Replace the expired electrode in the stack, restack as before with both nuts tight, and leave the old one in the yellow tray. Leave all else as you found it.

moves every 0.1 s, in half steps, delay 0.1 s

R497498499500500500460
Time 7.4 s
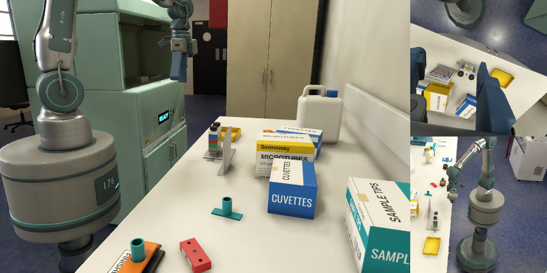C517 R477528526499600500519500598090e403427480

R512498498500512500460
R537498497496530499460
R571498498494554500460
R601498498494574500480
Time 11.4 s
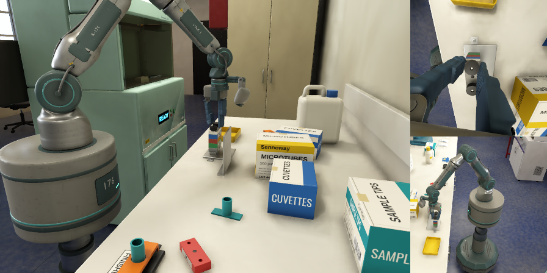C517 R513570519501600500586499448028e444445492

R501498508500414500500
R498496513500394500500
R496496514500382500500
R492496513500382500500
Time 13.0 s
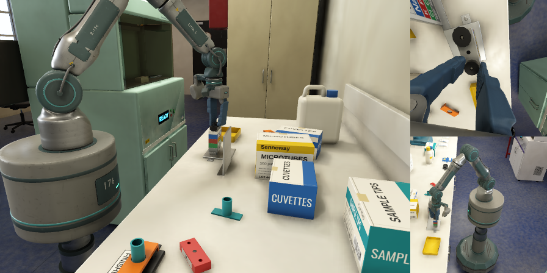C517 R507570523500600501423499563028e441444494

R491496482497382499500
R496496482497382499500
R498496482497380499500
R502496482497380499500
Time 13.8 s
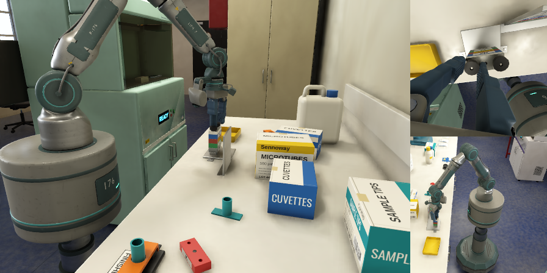C517 R508570518499600500443500418028e441443491

R509496495499400498500
R508496497499424498510
R504496499501458497507
R499496498501484497500
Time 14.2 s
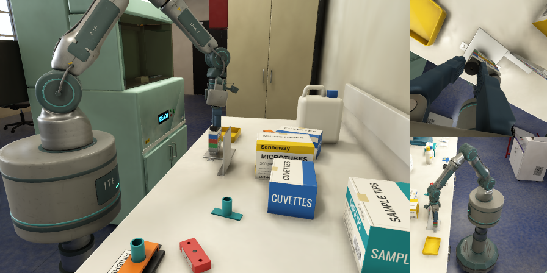C517 R510570517499600500508500400028e442444491

hold
R497498499500504500500
R494498496500526500500
R491498493500554500500
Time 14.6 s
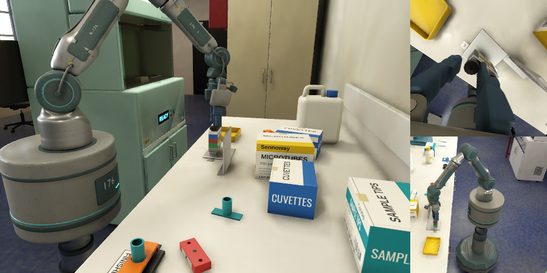C517 R510570517500600500515500401035e442444491

R485498495500586500500
R481498500500608500500
R481498507500620500500
R482496510500624500500
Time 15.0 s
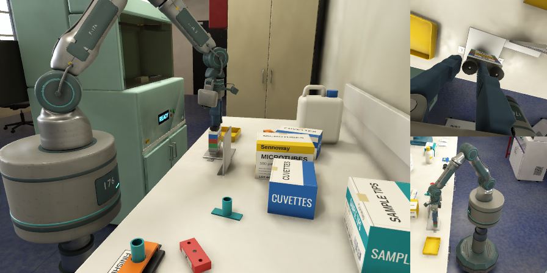C517 R508570517500600500463500407035e441443491

R485496512503624501500
R488496515503622501500
R493498515502622499500
R497498516500622500500
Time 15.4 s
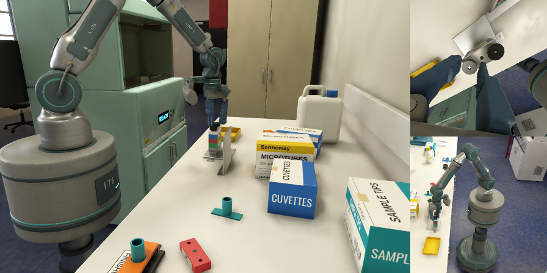C517 R505570519500600500406500466035e440443492

R500498517500624500500
R503496516503624501500
R507498514503622501500
R510498511502622499500
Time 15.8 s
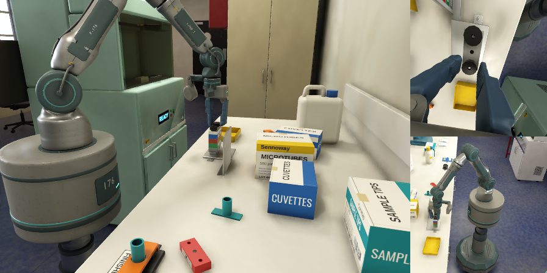C517 R506570523500600500413500549035e440443494

R513498508500622500500
R515496505500624500500
R517496500502624499500
R516498497502622499500
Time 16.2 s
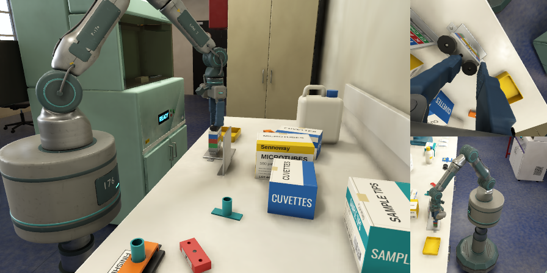C517 R509570525500600500478500598035e442445495

R514498493502622499500
R514498491500622500500
R511498488500622500500
R507496485500620500500
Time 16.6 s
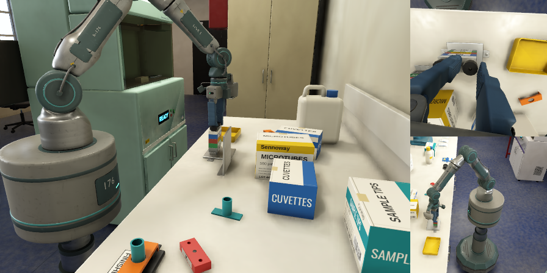C517 R512570524500600500559500581035e444446495

R503496484500602500500
R497496486500578500484
R495498491499544498500
hold
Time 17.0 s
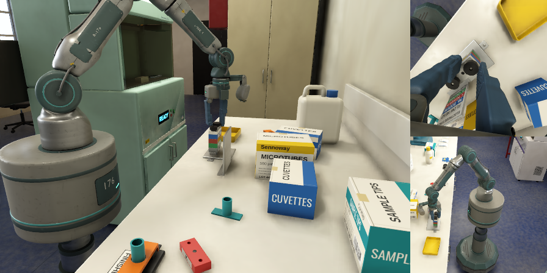C517 R513570522499600500597501523035e445447494

hold
hold
hold
R496496501501474502500
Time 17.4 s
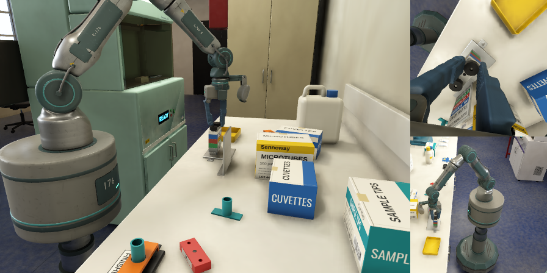C517 R513570522500600500599500515028e444446494

R495496504500444500500
R492496507500412500500
R488496508500392500500
R486496509500380500500
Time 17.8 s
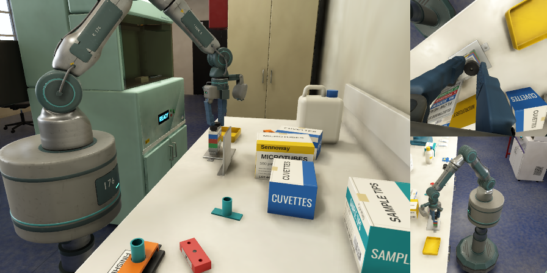C517 R513570523500600500583499555028e444446494

R484496508500376500500
R482496504498376501500
R481496500498378501500
R480496498498378501500
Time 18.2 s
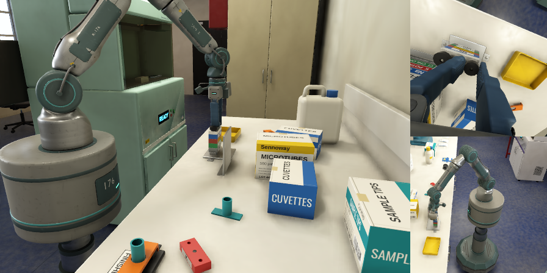C517 R510570525500600500513500599028e443445495

R482496496498378501500
R482496491498378501500
R483496489498378501500
R487496488498378501500
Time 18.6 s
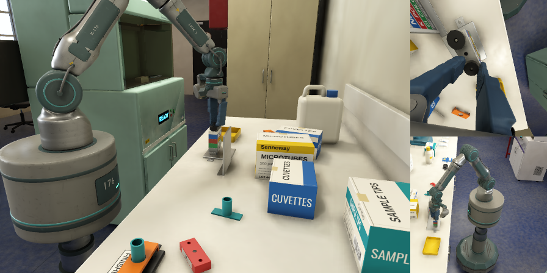C517 R507570523500600501427500569028e441444494

R488496485497378499500
R492496484499376498500
R494496483499376498500
R498496484497378499500
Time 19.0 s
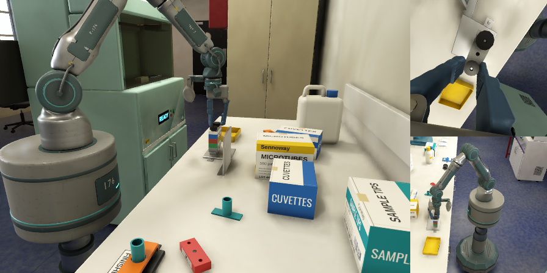C517 R506570521500600501400500490028e440443492

R501496485497378499500
R504496486499376498500
R506496487499376498500
R507496491499378498500
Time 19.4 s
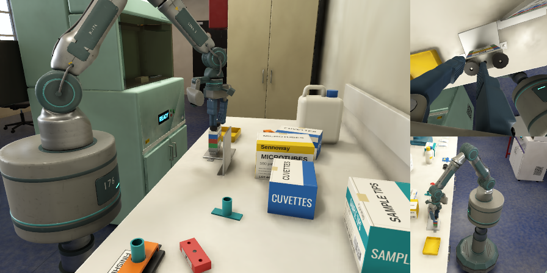C517 R508570518500600501433500426028e440443492

R508496493499382498500
R507496495499398498500
R506496498499422498510
R501496497500454500507
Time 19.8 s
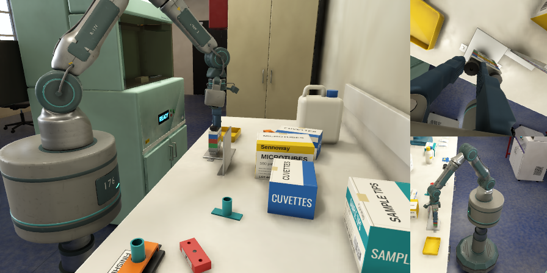C517 R510570517500600500502500400028e442444491

hold
hold
R498498501499506498500
R495498498499526498500
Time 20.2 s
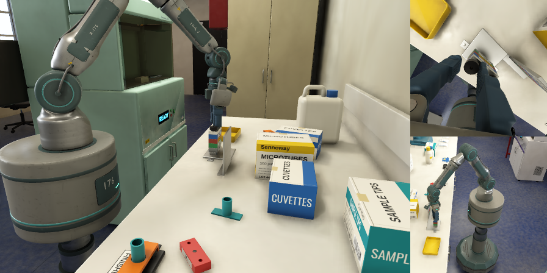C517 R510570517500600500516500401035e442444491

R492498494500554500500
R485498495500586500500
R482498498502610499500
R480496505502620499500
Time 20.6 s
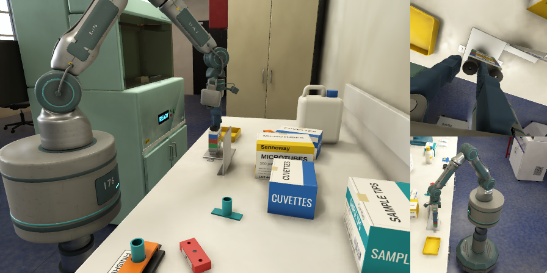C517 R508570517500600500463500407035e441443491

R482496510503622501500
R486496514501622502500
R488498515501624502500
R493496515500624500500
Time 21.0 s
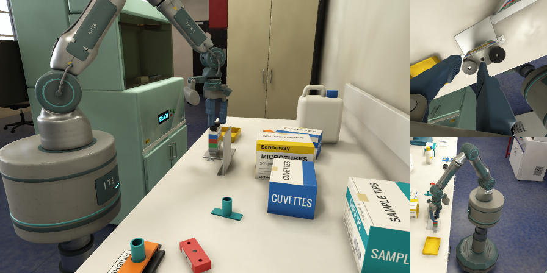C517 R506570519500600500410500456035e440443492

R495498517500622500500
R500498517500622500500
R503498516502622499500
R509496514502624499500
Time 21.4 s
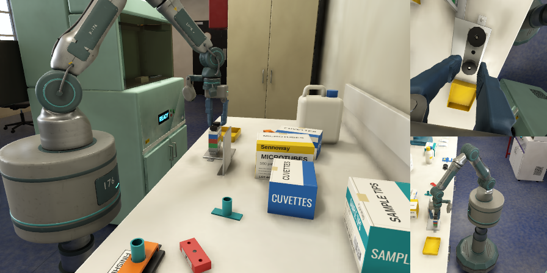C517 R506570523500600500408500539035e440443494

R510496511502624499500
R512498509503622501500
R515498505502622499500
R517496500500622500500
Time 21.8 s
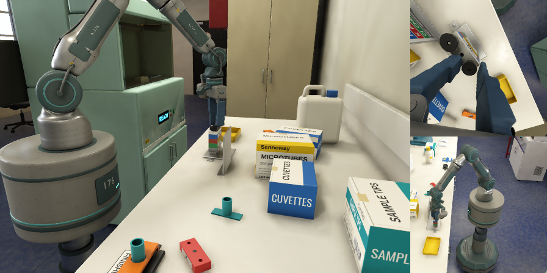C517 R508570525500600500468500595035e441445495

R516496497500622500500
R514498493502622499500
R513498489502624499500
R511498488500624500500
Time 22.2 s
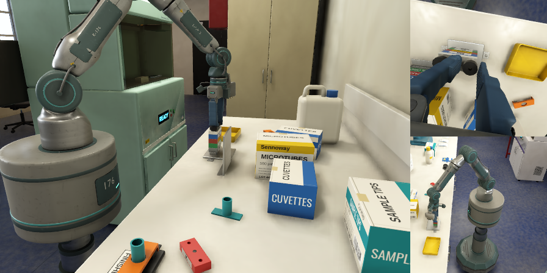C517 R512570524500600500559500581035e444446495

R508496487500620500500
R504496486500600500500
R497496486500576500484
R497498491499544498500
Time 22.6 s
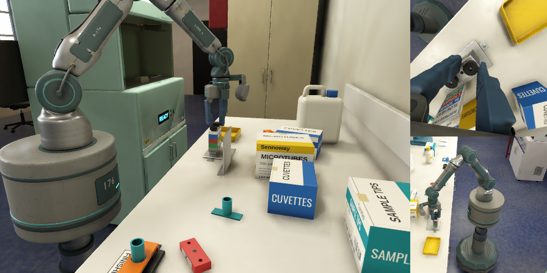C517 R513570522499600500596501528035e445447494

R496498495
hold
hold
hold
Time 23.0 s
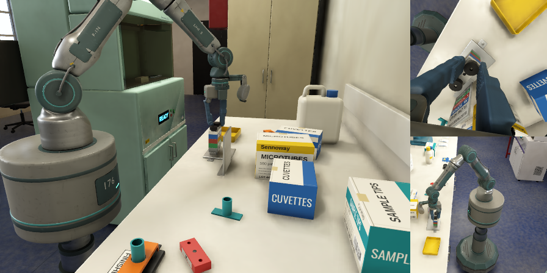C517 R513570522501600500599499515029e444446493

R497496499501496502500
R496496501501474502500
R493496505501446502500
R492496507498414501500
R488496508498392501500
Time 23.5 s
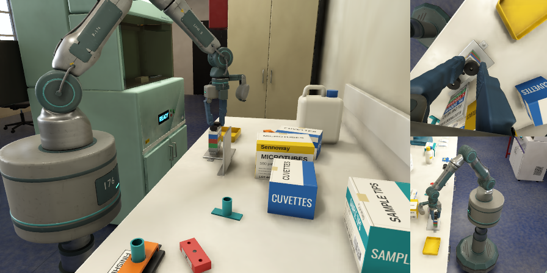C517 R513570522500600501595499532029e444446494

R486496507498380501500
R483496506501378502500
R482496504498378501500
R481496500498378501500
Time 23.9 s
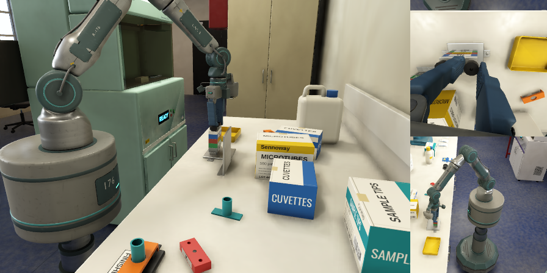C517 R511570524501600500544499590029e443446494

R480496498498376501500
R481496494498378501500
R482496491498378501500
R483496489498378501500
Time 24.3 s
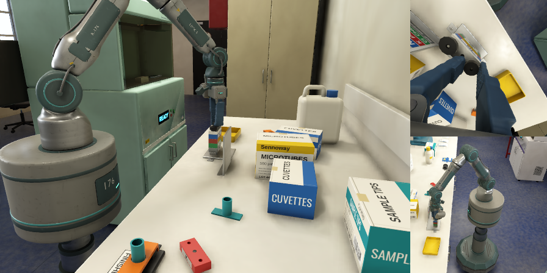C517 R508570524501600501462499592029e441444494

R486496486497378499500
R488496485497378499500
R492496484497376499500
R496496482497376499500
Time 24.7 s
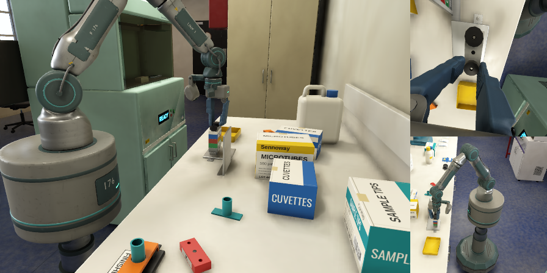C517 R506570522500600501403500522029e440443493

R498496484497378499500
R501496485497378499500
R504496486499378498500
R506496487499376498500
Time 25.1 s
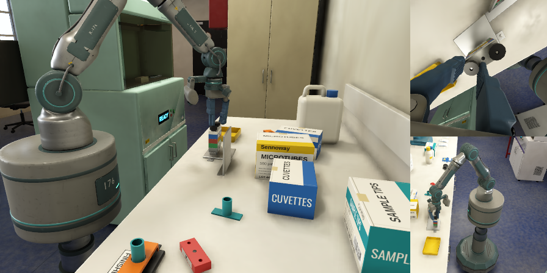C517 R507570519499600501413500451029e440443492

R509496490499376498500
R510496492499380498500
R507496495499398498500
R506496498501422497500
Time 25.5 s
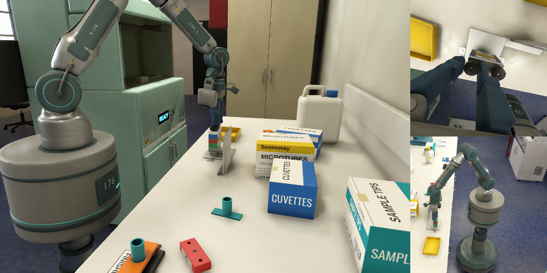C517 R509570517499600500479500402029e442444491

R502496499501456497500
R497496499500482500500
hold
hold
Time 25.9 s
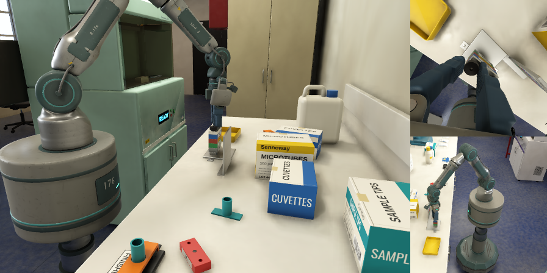C517 R510570517500600500516500401029e442444491

R497498499500500500500
hold
hold
hold
R497498499500500500500
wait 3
R497498499500500500510
R497498499500500500506
hold
